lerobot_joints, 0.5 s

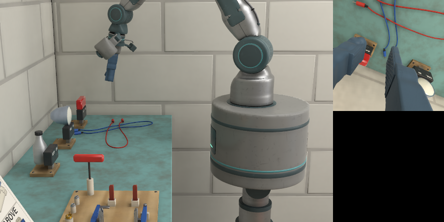R joints 15 24 109 3 35 -29, 568 -136 215, 21 -2 -98, -20 98 -7, 34. Torso joints 257. Base. Camera 199 1620 552, 8 -96 -26, -100 -8 0
{"j1.pos": 14.9, "j2.pos": 23.9, "j3.pos": 109.4, "j4.pos": 3.1, "j5.pos": 34.7, "j6.pos": -29.2, "grip.pos": 38, "t1.pos": 256.8, "forward.pos": 0.0, "left.pos": 0.0, "turn_left.pos": 0.0}

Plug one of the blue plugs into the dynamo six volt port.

{"j1.pos": 12.3, "j2.pos": 37.1, "j3.pos": 106.0, "j4.pos": 19.3, "j5.pos": 22.4, "j6.pos": -51.6, "grip.pos": 38, "t1.pos": 256.8, "forward.pos": 0.3, "left.pos": -0.2, "turn_left.pos": 0.0}
